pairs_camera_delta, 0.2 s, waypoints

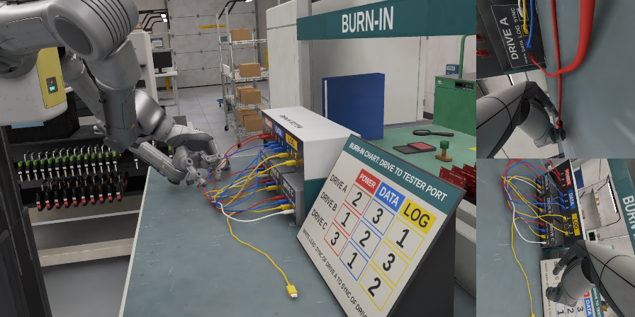R -68 48 993, 47 87 -16, 70 -25 67, 15, tips 15 29 134, 16 73 136, 7 47 80, -11 44 71. L -72 45 1708, 7 21 97, -99 11 5, 15, tips 15 -28 135, 16 -71 135, 7 -47 80, -11 -44 71. Base. Camera 523, -7 -96 -28

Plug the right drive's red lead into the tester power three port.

R: position x=+0 y=+0 z=+1 grip=-1 thumb thumb_x=+0 thumb_y=+0 thumb_z=+0 index index_x=+0 index_y=-1 index_z=+0 middle middle_x=+0 middle_y=+0 middle_z=+0 ring ring_x=+0 ring_y=+0 ring_z=+0 | L: position x=-1 y=-4 z=-1 rotation rx=-1.5 ry=+0.2 rz=-0.2 grip=+1 thumb thumb_x=+0 thumb_y=+0 thumb_z=-1 index index_x=+0 index_y=+0 index_z=+0 middle middle_x=+0 middle_y=+0 middle_z=+0
